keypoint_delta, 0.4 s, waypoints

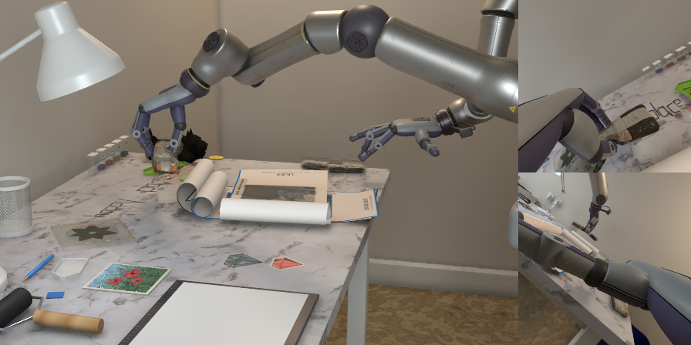R 297 512 1916, -45 90 2, -89 -45 7, 98, tips 134 1 35, 28 115 137, 5 116 138, -21 151 116. L -207 423 1733, -10 99 5, 99 11 -7, 26, tips 16 -27 137, 24 -69 138, 6 -70 138, -13 -65 134. Camera 1284, 0 26 96, 100 0 0

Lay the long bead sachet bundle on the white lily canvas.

R500500500496498501504502500t500500500i500500500m500500500r500500500 L566488485491499499528503522t500496499i500502499m500500500r500501500
